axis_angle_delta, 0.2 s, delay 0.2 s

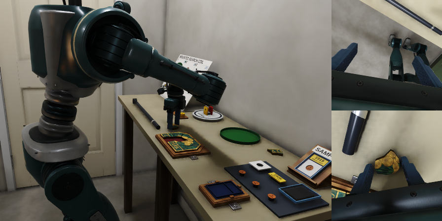R 426 1 17, 0 0 -100, 90 44 0, 55. L 316 281 277, 1 1 -100, 0 -100 -1, 110. Base. Camera -212 -828 392, 56 78 -29, 82 -57 5

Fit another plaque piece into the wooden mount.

right position: 0.0 0.0 0.5; gripper: 4.2
base: 0.0 0.0 0.0
